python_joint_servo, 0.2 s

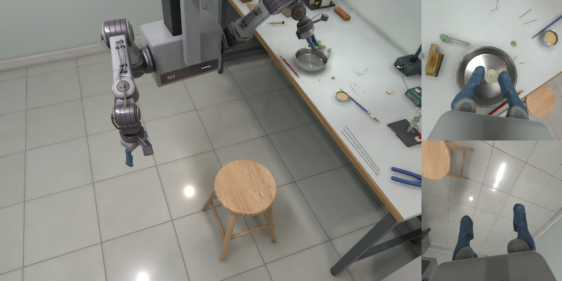R joints 154 9 -10 88 5 -64 132, 434 -326 893, 3 1 -100, 50 -87 1, 72. L joints 146 14 -107 124 -68 -6 160, 167 571 880, 44 42 -79, 69 -72 1, 24. Torso joints 347. Base. Camera 1067 -378 1710, -56 27 -78, 42 91 1
right.servo_j([2.693, 0.152, -0.182, 1.527, 0.092, -1.120, 2.306])
right.gripper.move(0.072)
left.servo_j([2.548, 0.238, -1.862, 2.156, -1.187, -0.111, 2.797])
left.gripper.move(0.024)
torso.move(0.347)
base.move(0.000, 0.000, 0.000)

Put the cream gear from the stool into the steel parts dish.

left.servo_j([2.507, 0.296, -1.771, 2.143, -1.147, -0.016, 2.801])
left.gripper.move(0.019)
